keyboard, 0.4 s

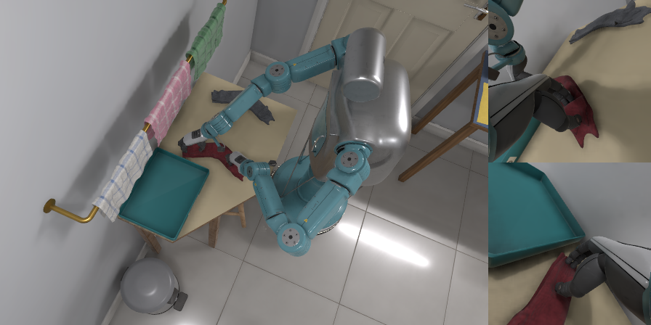R -79 1394 659, -3 100 0, -100 -3 -6, 45, tips 15 17 124, 21 76 125, 4 76 126. L 104 1395 586, -2 100 2, 65 3 -76, 32, tips 16 -28 123, 21 -74 125, 4 -75 125. Base. Camera 2213, 9 91 40, 100 -10 0

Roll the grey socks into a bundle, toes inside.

R> a5 L> d3 s4 x5 thumb -1 4 1 index 1 -1 0 middle 0 2 0
